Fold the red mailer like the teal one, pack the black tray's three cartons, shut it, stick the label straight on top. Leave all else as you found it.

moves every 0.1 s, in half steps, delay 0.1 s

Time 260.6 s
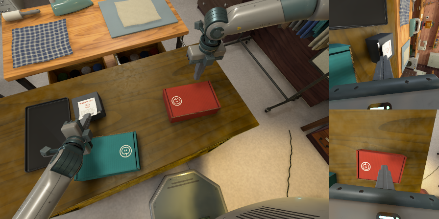C565 R543649357500600500597500524000e621550344 L427667316487558581477419554000e416613180

L555406436e505476451
L591420448e525520468
L622444472e545570505
L643472505e563616548
L652492527502500501500e583642575
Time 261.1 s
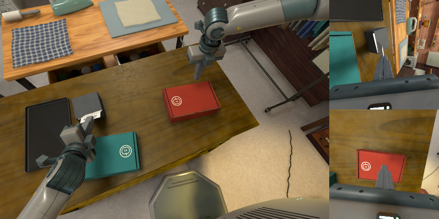C565 R544649357500600500597500524000e622550344 L439652307487558580477419554000e417611173

L655502540507502504500e605650580
L657506544513506505500e622642568
L657506544518508505500e636628555
L658506542520508505500e642614547
L657508544520508505500e646598540
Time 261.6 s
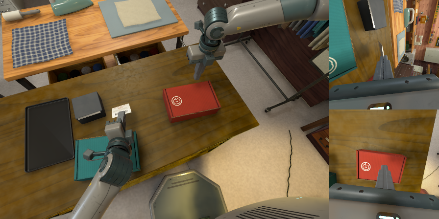C565 R543649357500600500597500524000e621550344 L469652314487553584480416550000e438639186

L657508544521508506500e646584536
L657510544521508506500e644570530
L657510544521508506500e640558528
L657508544521510508500e637548527
L655508543521510508500e633538525
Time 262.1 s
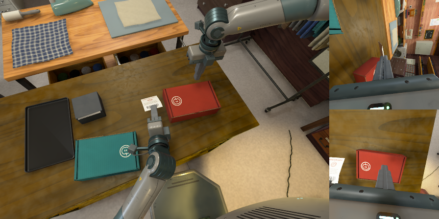C565 R544649357500600500597500524000e621550344 L504655324489539592486408537000e473658194

L656508541520510505500e629528525
L656510541520510505500e626520526
L656510541520510505500e623514526
L648510539520508505500e613508528
L607506527513506505500e580504523
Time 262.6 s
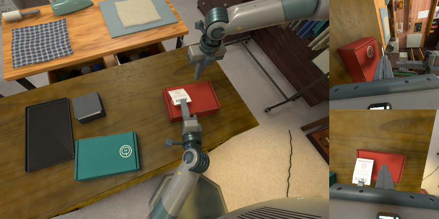C565 R544649357500600500597500524000e621550344 L532656332493527596493404526000e495663197

L560502515508504502500
hold
hold
hold
hold
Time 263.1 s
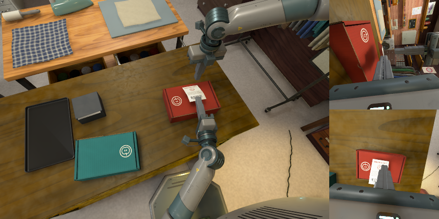C565 R544649357500600500597500524000e621550344 L546657336495521598495402520000e505663199

hold
hold
L496500498
hold
hold
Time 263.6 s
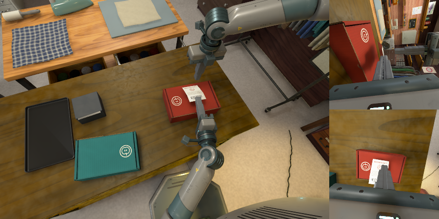C565 R544649357500600500597500524000e621550344 L545657336495521598495402520000e505663199

L498500499
hold
hold
hold
R492514494500498500526 L502520496
R488530489500496500500 L504542496500498500500
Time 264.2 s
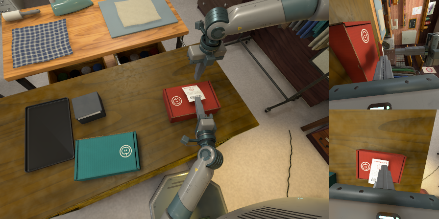C565 R544649357500600500597500524003e621550344 L545658336495521598495402520000e505663199

R486552488 L505562494e514498485
R489564490 L504566496e516498486
R493574492 L504556496500498500500e513498491
R495578493 L504542497500496500500e514498494
R493580492 L502524496e510500498
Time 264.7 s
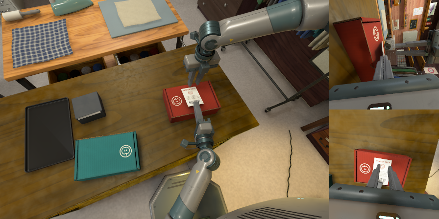C565 R541663355500600499597500525026e617558344 L546670336494521598494402520000e508662196

R495576493
R495564493502500501500
R496546496
R498528495
hold
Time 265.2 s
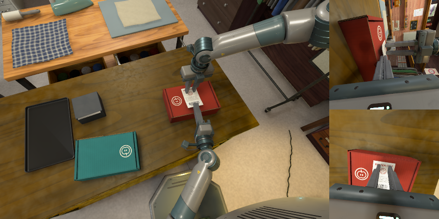C565 R541674355500600500597500525026e614566343 L546671336493521598494402520000e509662196

hold
hold
L499494497500500500513
L499492497
L499490497
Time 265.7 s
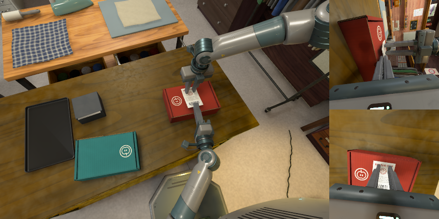C565 R541674355500600501597500525026e614566343 L546671336493520598495402520013e509663196

L500496491
L502492461
R500506496 L502484429
R500496496 L490474410e481484419
R502484487 L468468408500500500508e461482418
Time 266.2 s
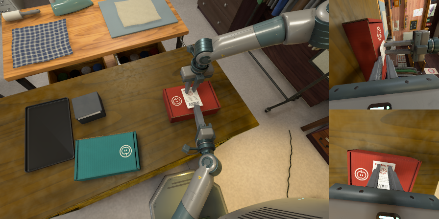C565 R541674355500600501597500525026e614566343 L546669327493521598495402521013e508661188

R507480463 L440464423e437484430
R515482440 L419464439502500501539e421484444
R515502440 L405460449e408484456
R513520457 L404462458e406482464
R506524479 L429472471
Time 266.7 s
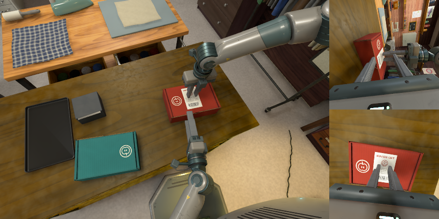C565 R543673347500600500597500525026e617564344 L533662315493521598495402520060e496659178

L460484486
hold
L496498498
hold
R500506496
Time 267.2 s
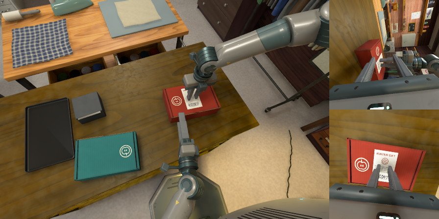C565 R543675346500600501597500525026e617565343 L526660313493520598495402520060e488657174

R501494494
R504482488
R510478462
R516480441
R515502438
R511522456
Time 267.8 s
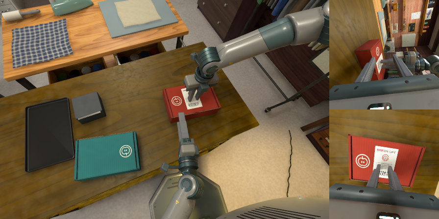C565 R544672340500600500597500525026e619563344 L526660313493520598495402520060e488657174

R506526479
hold
hold
hold
hold
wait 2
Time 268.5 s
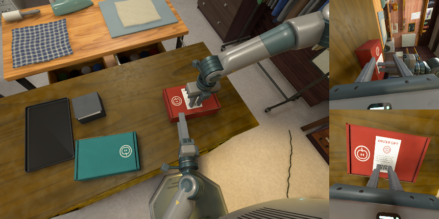C565 R545675336500600501597500525026e619565343 L526660313493520598495402520060e488657174

R501466498e499472502
R504428500
R518396509
R538392517
R566412529
R586432539498500499511
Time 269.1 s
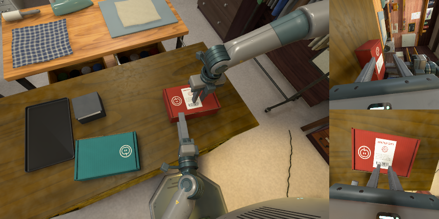C565 R547662338500600500597500525026e623556344 L526660313493520598495402520060e488656174

R599452548
R605460553500500500523e599468481
R607464554
R606464551500500500523
R606464551
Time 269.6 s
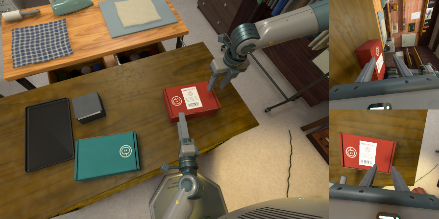C565 R568651348499600500597501525060e647547340 L526660313493520598495402520060e488656174

R601466549
R571474536501500498500
R540484518
hold
hold
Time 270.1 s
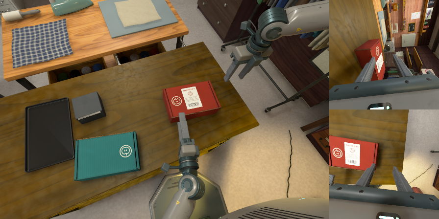C565 R584646356499600500597501526060e659545335 L526660313493520598495402520060e488656174

R498498499
hold
hold
hold
hold
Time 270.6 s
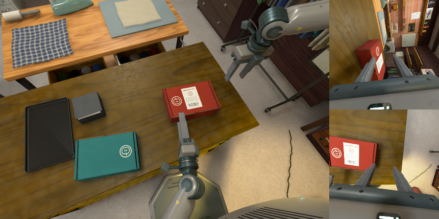C565 R584646356500600500597500525060e659544335 L526660313493520598495402520060e488656174

hold
hold
hold
hold
hold
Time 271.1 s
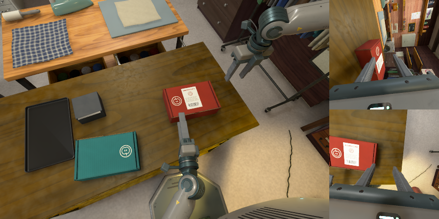C565 R584646356500600500597500525060e659545335 L526660313493520598495402520060e488656174

done
